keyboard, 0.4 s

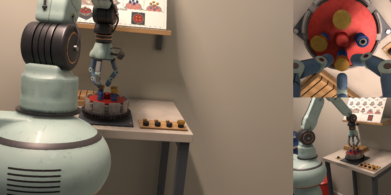R -140 305 1423, 1 100 0, -94 1 -35, 31, tips 0 -24 146, 21 12 146, -20 11 146. Base. Camera 431, 2 24 97, 100 -9 0

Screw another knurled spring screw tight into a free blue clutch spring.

> f9 q38 x13 thumb 0 6 1 index -6 -3 2 middle 1 -1 2
